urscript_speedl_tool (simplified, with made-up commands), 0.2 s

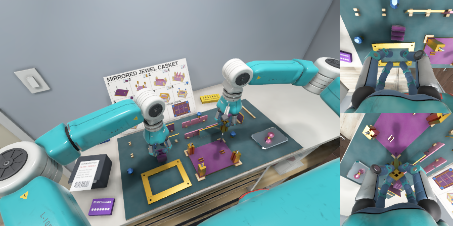R 179 459 417, 0 100 0, -32 0 95, 16, tips 0 -14 122, 15 0 122, 0 15 123, -15 0 123. L -81 477 323, -1 100 0, 43 0 90, 26, tips 0 20 123, 19 0 123, 0 -19 123, -19 0 123. Base. Camera 611, -6 68 73, 100 9 0

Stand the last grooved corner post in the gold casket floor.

right: speedl(in_tool([0.003, -0.004, 0.022, -0.03, -0.01, 0.01]), a=5)
right: rq_move(253)
right: set_thumb([0.000, 0.000, 0.000])
right: set_index([0.000, 0.000, 0.000])
right: set_middle([0.000, 0.000, 0.000])
right: set_ring([0.000, 0.000, 0.000])
left: speedl(in_tool([0.000, 0.000, 0.000, 0.00, 0.00, 0.00]), a=5)
left: rq_move(203)
left: set_thumb([0.000, 0.000, 0.000])
left: set_index([0.000, 0.000, 0.000])
left: set_middle([0.000, 0.000, 0.000])
left: set_ring([0.000, 0.000, 0.000])
set_base([0.000, 0.000, 0.00])
